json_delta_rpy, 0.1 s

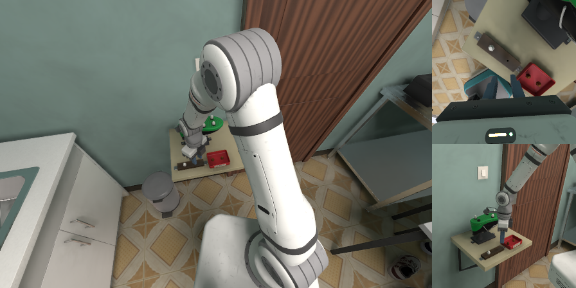R 401 311 91, 0 -1 -100, 90 -44 0, 28. Camera -3 161 749, 60 9 -79, 15 -99 0

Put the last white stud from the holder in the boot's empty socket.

{"arm": {"position": {"x": 0.0, "y": 16.7, "z": -1.5}, "rotation": {"roll": -0.1, "pitch": -0.1, "yaw": -10.0}}}
